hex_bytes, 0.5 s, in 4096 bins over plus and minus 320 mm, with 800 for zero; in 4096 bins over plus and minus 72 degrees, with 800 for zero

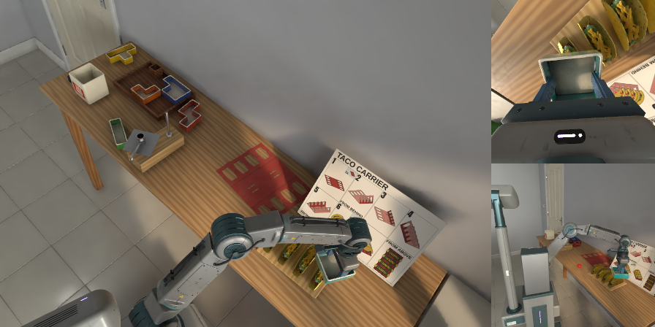R 376 1176 494, 0 100 1, -26 -1 97, 70. Base. Camera 1300, 6 80 60, 100 -7 0

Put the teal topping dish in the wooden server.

8008008008008008004FE8CA800807
